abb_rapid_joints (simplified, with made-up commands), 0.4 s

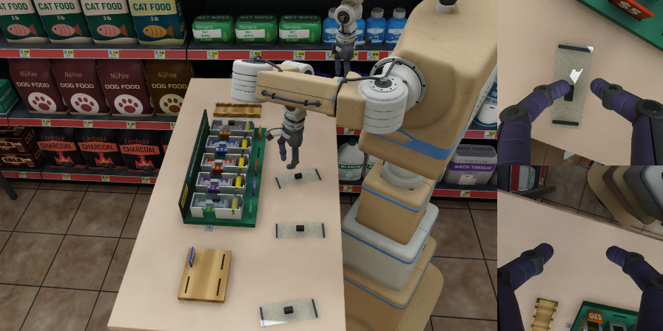R joints 102 25 -111 117 -70 2 46, 326 -189 177, -1 0 -100, -70 71 1, 54, tips 0 -36 146, 0 35 146. L joints 87 12 -117 110 -71 -16 -23, 314 171 85, 9 10 -99, 86 -51 3, 20, tips 0 19 146, 0 -18 147. Torso joints 641. Base. Camera -189 956 1051, 44 -53 -72, -80 -59 -6
T_ROB_R: MoveAbsJ [101.7,24.6,-111.4,117.4,-70.4,1.9,46.3], v10, fine, tool0;
T_ROB_R: g_MoveTo 53.9;
T_ROB_R: Set_thumb [0.0,-35.6,145.8];
T_ROB_R: Set_index [0.0,34.9,146.4];
T_ROB_L: MoveAbsJ [87.3,12.5,-116.9,110.0,-71.0,-16.2,-23.2], v10, fine, tool0;
T_ROB_L: g_MoveTo 20.1;
T_ROB_L: Set_thumb [0.0,18.6,145.8];
T_ROB_L: Set_index [0.0,-18.1,146.6];
Set_torso [640.7];
Set_base [0.0,0.0,0.0];

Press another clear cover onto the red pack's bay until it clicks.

T_ROB_R: MoveAbsJ [101.7,24.6,-111.4,117.3,-70.4,1.9,46.3], v10, fine, tool0;
T_ROB_R: g_MoveTo 54.1;
T_ROB_R: Set_thumb [0.0,-35.1,145.8];
T_ROB_R: Set_index [0.0,35.7,146.4];
T_ROB_L: MoveAbsJ [86.6,8.3,-118.2,113.0,-72.6,-18.3,-26.0], v80, fine, tool0;
T_ROB_L: g_MoveTo 20.7;
T_ROB_L: Set_thumb [0.0,18.9,145.7];
T_ROB_L: Set_index [0.0,-18.4,146.5];
